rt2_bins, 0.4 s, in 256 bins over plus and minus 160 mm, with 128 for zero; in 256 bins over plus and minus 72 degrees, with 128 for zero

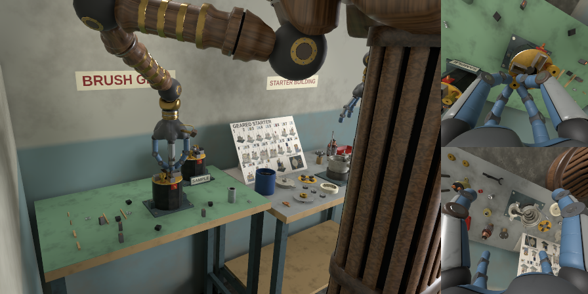R 390 -636 1060, 0 0 -100, 44 90 0, 195, tips 0 -110 179, 109 0 179, 0 109 179, -109 0 179. L 586 300 948, 0 0 -100, -90 43 0, 17, tips 0 18 178, 18 -1 178, -1 -18 178, -19 1 178. Base. Camera -393 791 1373, 77 -56 -31, -58 -81 3

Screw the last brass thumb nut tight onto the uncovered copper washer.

0 128 128 128 128 128 128 0 128 128 128 128 128 128 128 128 128 128 128 128 128 128 128 128 128 54 252 128 128 128 128 130 128 128 128 127 128 128 128 128 128 128
